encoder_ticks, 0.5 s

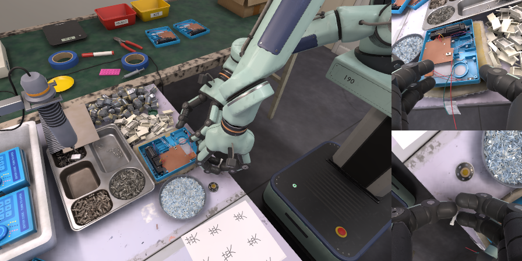R joints -14 58 -17 88 -25 40 46, 672 -189 21, 6 -5 -100, 76 -64 8, 0, tips 0 -11 159, 15 7 159, -15 11 160. L joints -64 105 -36 37 -49 57 157, 680 -335 46, 79 16 -58, 3 -97 -24, 70, tips 0 47 177, 15 -44 178, -15 -47 178. Torso joints 504. Camera 932 65 582, -37 -54 -75, -84 54 3
1892,2710,1850,3044,1760,2505,2574,0,0,-11,159,15,7,159,-15,11,160,1321,3238,1633,2471,1487,2691,3837,70,0,47,177,15,-44,178,-15,-47,178,504

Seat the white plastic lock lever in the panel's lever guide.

1881,2685,1848,3049,1756,2530,2564,0,0,-8,157,15,7,159,-15,7,159,1321,3238,1633,2472,1488,2690,3839,68,0,45,176,15,-44,178,-15,-45,178,504
